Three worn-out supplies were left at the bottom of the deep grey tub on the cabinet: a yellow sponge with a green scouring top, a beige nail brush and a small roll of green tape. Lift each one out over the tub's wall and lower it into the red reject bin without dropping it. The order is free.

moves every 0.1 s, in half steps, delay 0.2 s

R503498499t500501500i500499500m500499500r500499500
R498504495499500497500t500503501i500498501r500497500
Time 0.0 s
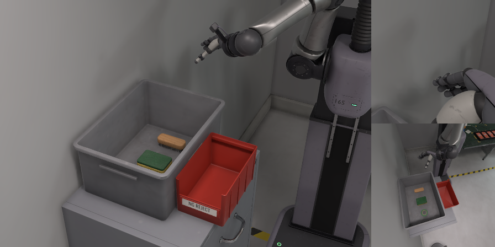C537 R512697592424562518524501597081t513490603i518589604m503590605r489590602e601653600

R490512489496500494500t500511503i500494502m500496501
R476526476493500486500t500501500i500499500m500498500
R460540462489500480500
R446556449486500472500t500496499
R435568440482500468500
R429574435482498463500
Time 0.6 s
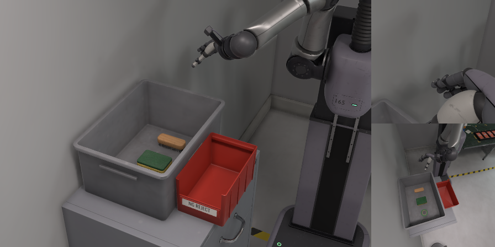C537 R509700589428568516524502597080t513493604i518584606m503587605r490587602e595653598

R427578434480498462500
R427580434480498462500
R427580434480500462500e371576479
R428582432480498462500e369594484
R427584434480500462500e373614480
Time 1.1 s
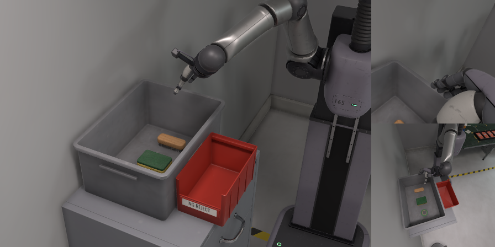C537 R496714577445583508525507597081t512492604i518583606m503587605r490587602e571661593

R431590440481500465500e390632472
R436594447481500469500e406648464
R452594461484500477500e430640466
R468588474490500484500e452620476
R482572487
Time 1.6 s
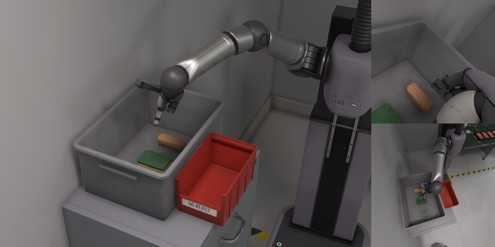C537 R481734562472596495528513595081t512492604i518583606m503587605r490587602e547684587

R492554494497500497500
R498534499
hold
hold
hold
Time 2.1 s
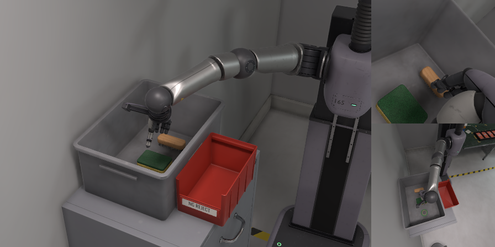C537 R477749558479597491529515594081t512492604i518583606m503587605r490587602e540701584

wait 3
R504496500
hold
hold
R504496500
hold
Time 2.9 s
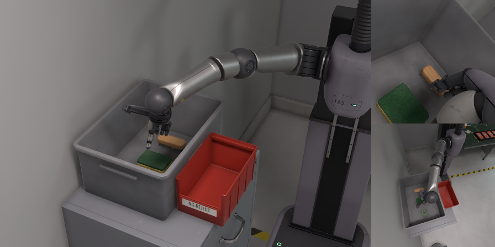C537 R477749558479597491529515594081t512492604i518583606m503587605r490587602e540700584

hold
R504500502
R502506505
R501516507
R499532513498502499500
R498546514
R496560518
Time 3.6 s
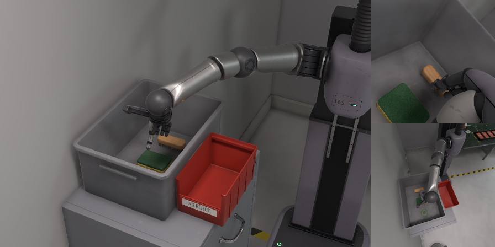C537 R477751558479597491529515594081t512492604i518583606m503587605r490587602e540700584

R496568518500502500500
R498568514
R500564509
R502558505
R503550503
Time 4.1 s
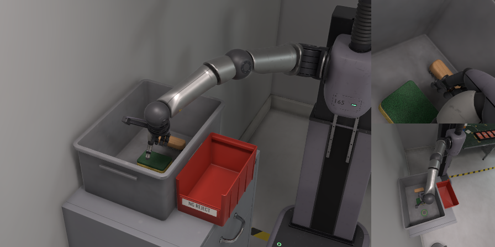C537 R476762561479597491530516594081t512492604i518583606m503587605r490587602e538703586

R502544501
R502536501
R502528501
R502520501
Ri500504499
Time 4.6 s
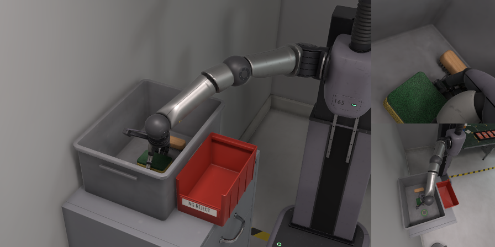C537 R476773562479597491531516594081t512492604i518583606m503587605r490587602e537708585

hold
Ri500504499
hold
hold
hold
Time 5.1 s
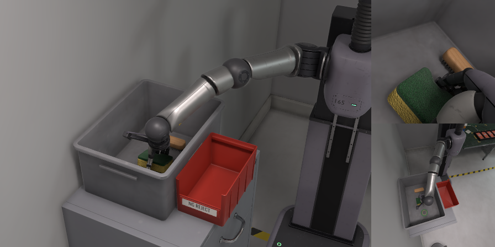C537 R476776562479597491531516594081t512492604i518588605m503587605r490587602e537710585

R503488499
R504474502i500499500
R505460504498502499500
R505450509497506497500i500499500
R507452514495510491500
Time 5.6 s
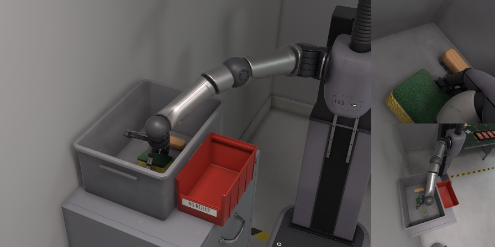C537 R476774562479597491530516594081t512492604i518587605m503587605r490587602e537709585

R506460516494512489500
R507472514496512489500
R506480511497510492500
hold
hold
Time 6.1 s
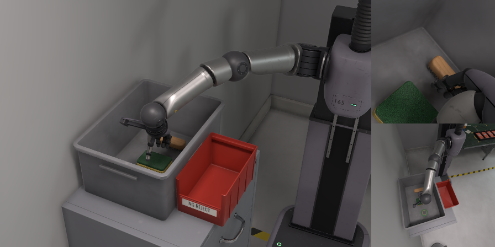C537 R476766564484598489537516591081t512492604i517583606m503587605r490587602e536705588

hold
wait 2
R503498499500496500500
R501498498500492500500
R499498493501486498500
R498498490501480498500
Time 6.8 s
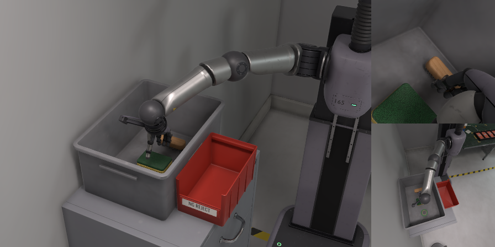C537 R477765565485598489539516591081t512492604i517583606m503587605r490587602e536706588

R497498488500478500500
R499496488500478500500
R500496491500482500500
R501496494500488500500
R500498496500492500500
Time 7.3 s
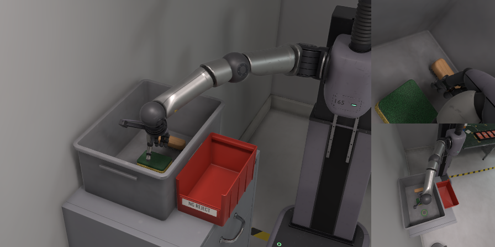C537 R476765563487598487528516595081t512492604i517583606m503587605r490587602e537706587

R501498498
hold
hold
R504508502
R504518502
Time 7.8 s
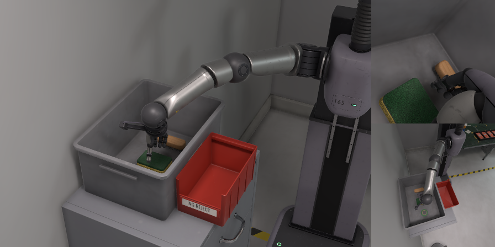C537 R475765562489598487522516596081t512492604i517583606m503587605r490587602e537706587

R504532502
R504540502499502502500
R502542501
R502536501
R502528501
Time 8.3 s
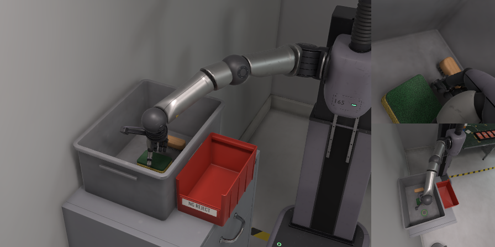C537 R476770562488598487522516596081t512492604i517583606m503587605r490587602e537708587

R502520501
R504514502i500504499
Ri500505498
hold
hold
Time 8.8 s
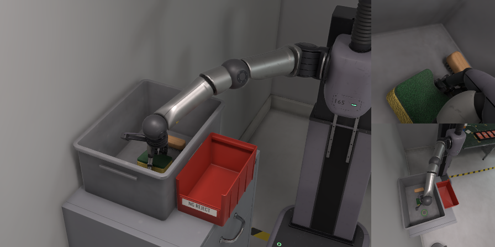C537 R476775562488598487523516596081t512492604i517585605m503587605r490587602e536711586

hold
hold
Rt500510501i500494500m500492500r500492500
Rt500513501i500490500m500488500r500488500
Rt500512500i500490500m500488500r500488500
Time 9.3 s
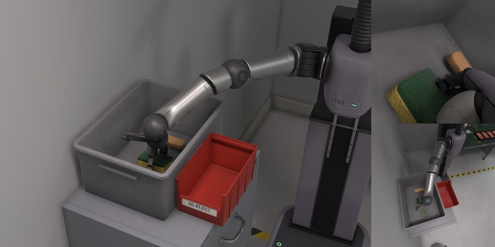C537 R476776562488598487523516596081t512492604i517586605m503587605r490587602e536711586

Rt500508499i500490499m500494500r500496500
Rt500502500i500498500m500499500r500496500
Rt500504500i500497500m500497500r500494500
Ri500497500m500496500
Rt500505500r500496500
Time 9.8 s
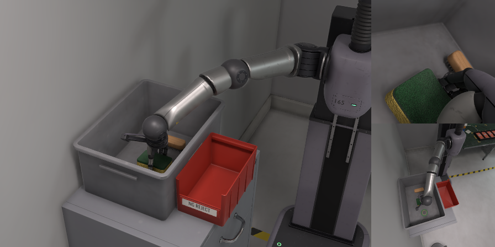C537 R476776562488598487523516596060t512503604i517576605m503575605r490574602e536711586

hold
Rr500498500
Rr500498500
hold
R502494501t500504500
R502484501
R503466499500498500500r500498500
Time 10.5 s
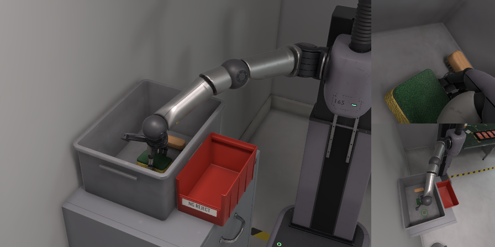C537 R476776562488598487523516596056t513505604i517574605m503572605r489569602e536711586

R506438496t500504500i500497500
R511412494500496500500
R517388488500492500500
R523374482498488499500t500505500
R529366474496484498500m500498499
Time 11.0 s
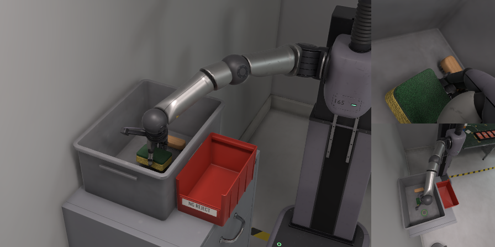C537 R476768561488598486522516596056t513505604i517574605m503572605r489569602e537706587

R535364467496482498500
R544368461496480498500m500498500r500498500
R552374453496476498500i500497500
R565390444498474499500
R576408434498472499500
